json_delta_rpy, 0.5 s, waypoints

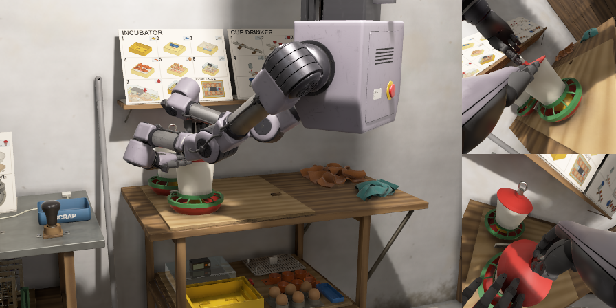R 655 -207 249, 2 -1 -100, 33 -94 2, 13, tips 14 32 123, 21 55 123, 5 65 126, -12 43 56, -28 40 51. L 637 -73 146, 14 -45 -88, -6 89 -46, 29, tips 55 -104 74, 30 -143 97, 5 -154 101, -20 -145 97, -44 -122 85. Base. Camera -566 1372 641, 54 -81 -21, -83 -56 0

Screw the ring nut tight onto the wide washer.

{"right": {"position": {"x": -2.5, "y": -0.9, "z": 30.4}, "rotation": {"roll": 0.1, "pitch": 0.2, "yaw": -0.2}, "grip": 0.45, "thumb": {"thumb_x": 1.1, "thumb_y": -15.2, "thumb_z": 0.2}, "index": {"index_x": 2.4, "index_y": 24.4, "index_z": 1.3}, "middle": {"middle_x": 0.0, "middle_y": 11.2, "middle_z": -1.3}, "ring": {"ring_x": 0.0, "ring_y": -1.0, "ring_z": 5.0}, "little": {"little_x": 0.1, "little_y": -1.3, "little_z": 5.4}}, "left": {"position": {"x": -8.5, "y": 19.8, "z": 22.0}, "rotation": {"roll": 5.2, "pitch": 1.1, "yaw": 0.3}, "grip": 0.07, "thumb": {"thumb_x": 0.1, "thumb_y": -0.4, "thumb_z": 0.2}, "index": {"index_x": -2.8, "index_y": 15.8, "index_z": 13.9}, "middle": {"middle_x": -1.0, "middle_y": 31.3, "middle_z": 23.9}, "ring": {"ring_x": 0.1, "ring_y": 0.6, "ring_z": 0.2}}, "base": {"forward": 0.0, "left": 0.1, "turn_left": 0.0}}
